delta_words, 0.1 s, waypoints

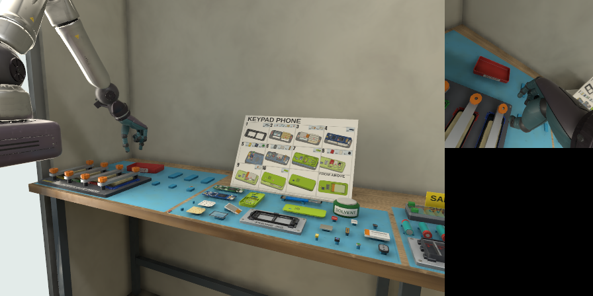R -341 192 1093, 0 100 1, 57 0 82, 29, tips 15 16 124, 15 77 125, 7 44 74, -10 40 66, -21 39 60. Base. Camera 1130, 0 17 99, 100 -2 0

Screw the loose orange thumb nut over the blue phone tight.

R right 6 up 21 near 22 tipnear 1 open 1t499498500i501500500m500500500r500500500l501500499 B500500500
